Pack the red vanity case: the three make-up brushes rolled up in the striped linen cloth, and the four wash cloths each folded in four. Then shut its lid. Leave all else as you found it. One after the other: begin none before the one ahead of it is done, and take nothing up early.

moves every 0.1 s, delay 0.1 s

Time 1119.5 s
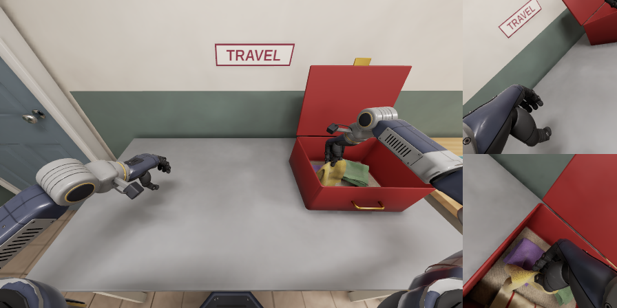C542 R606619363500596473501527596001t508533624i522548625m501551626r487549622l472548609e622567276 L445605330508597524467525409046t515484624i521422626m504422625r487422622l472420609e379586241 E500542

R500506514503500499500e494504510
R500506514503500500500
R500506513503500500500
R499506513504500500500
R500507512504500500500
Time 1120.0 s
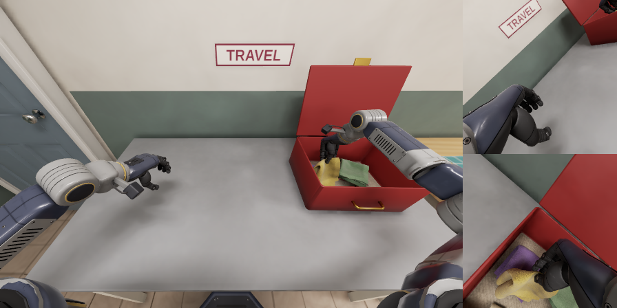C542 R606622371500597478500522597001t508533624i522548625m501551627r487549622l472548609e619570279 L445604330508597524467525409046t515484624i521422626m504422625r487422622l472420609e379586241 E500542

R500509512504500500500
R500510511504501499500
R500510510504500499500
R499511510503500500500
R500511510503500500500
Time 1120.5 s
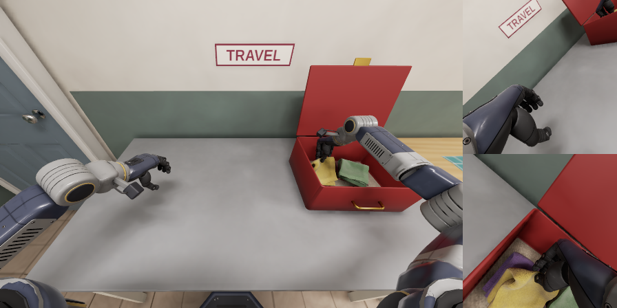C542 R606629379500599485501515599001t508533624i522548625m501552627r487549622l472548609e616575283 L445605330508597524467525409046t515484624i521422626m504422625r487422622l472420609e379586241 E500542

R500511509503500500500
R499512508504500500500
R500513507504500500500e497506502
R500514506504500500500
R500513505504501500500
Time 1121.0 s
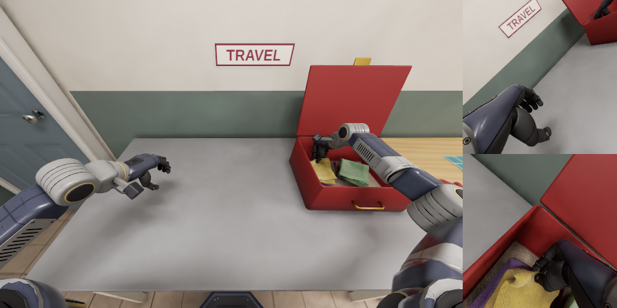C542 R607635383500600491500509600001t508534624i522548625m501552627r487549622l472548609e614578284 L445604330508597524467525409046t515484624i521422626m504422625r487422622l472420609e379585241 E500542

R500511503503501500500
R500507501502500500500
R500504500
R500501499501500500500
hold
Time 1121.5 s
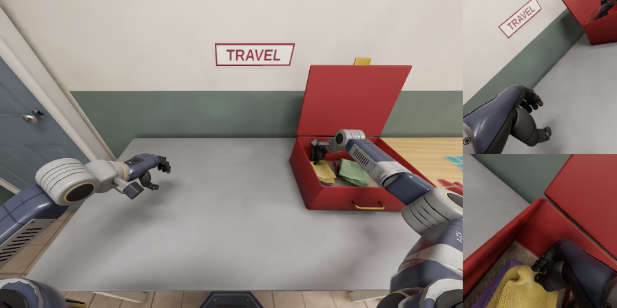C542 R606640385500600495501505600001t508534624i522548625m501552627r487549622l472548609e614581284 L445604330508597524467525409046t515484624i521422626m504422625r487422622l472420609e379585241 E500542

R500499499
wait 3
R500499498501500500500t511539482l500501500
R500499497502500500500t510529488i498489494m503492495r500503500l499505501
R500500497502500500500t508509497i499506500m503506499r501507499l499514501
R499500497502500500500t507494500i499516501m502513499r499520501l499517501
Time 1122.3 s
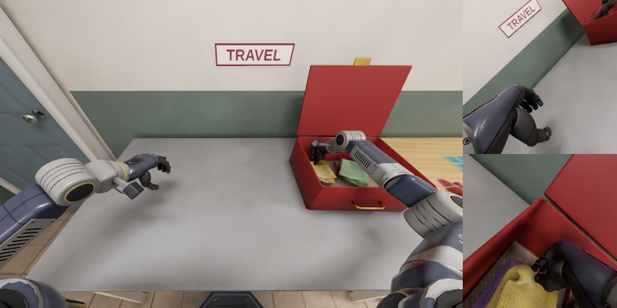C542 R607640385500600497501503600003t509535624i524551625m502554627r487552622l471554610e615582283 L445604330508597524467525409046t515484624i521422626m504422625r487422622l472420609e379585241 E500542

R499500497502500500500t507491500i498518500m502514499r501517500l501516499
R500500497502500500500t505489501i497515499m501511498r501513499
Rt503492500i499508499m501505499r501503499
R499499498501500500500t501496500i499501500m500501500
Ri501498500r500499500
